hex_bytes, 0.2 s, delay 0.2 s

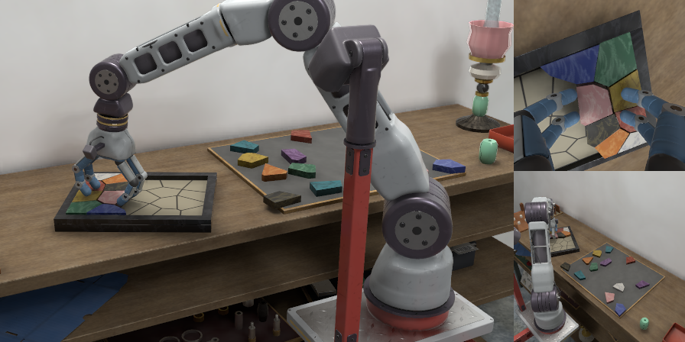R -298 583 1288, -13 99 4, -94 -13 31, 59, tips 19 -37 138, 18 38 138, -18 38 138, -18 -38 138. Camera 620, 0 38 93, 100 -1 0

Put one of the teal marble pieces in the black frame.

7FA7ED7BE8008008007B17F37C484380082883F80082A8418007D8838
